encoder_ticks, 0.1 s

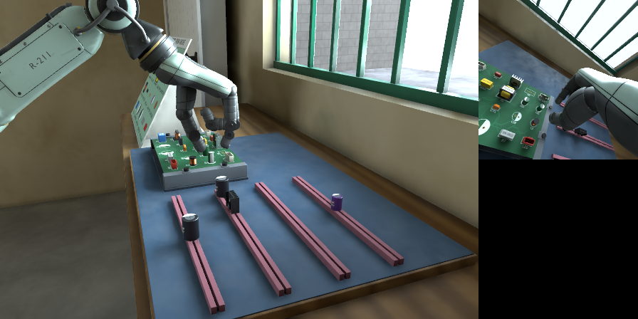R joints -9 9 114 -5 -82 8, 620 84 98, 7 2 -100, 100 0 7, 13, tips 19 34 149, 20 78 150, 8 53 89, -13 48 80. Torso joints 696. Base. Camera 551 -527 291, 18 92 -35, 98 -19 -2
1950,2148,3348,1993,1111,2136,13,19,34,149,20,78,150,8,53,89,-13,48,80,696,0,0,2048

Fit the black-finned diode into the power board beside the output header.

2029,2150,3347,2046,1113,2060,13,19,33,149,20,79,150,8,52,89,-13,49,79,696,0,0,2048
